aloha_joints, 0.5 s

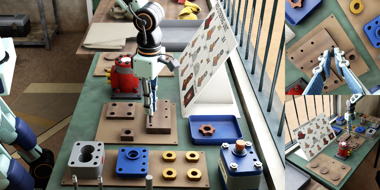R joints 16 41 -12 95 12 45 1, 510 -223 920, 1 1 -100, -58 -81 -1, 12. Torso joints 400. Base. Camera 314 -1095 1527, 16 83 -53, 98 -21 -2
[0.283, 0.718, -0.214, 1.662, 0.211, 0.782, 0.026, 0.09, 0.400, 0.000, 0.000, 0.000]

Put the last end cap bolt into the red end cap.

[0.112, 0.573, -0.271, 1.731, 0.197, 0.864, 0.294, 0.05, 0.400, 0.000, 0.000, 0.000]
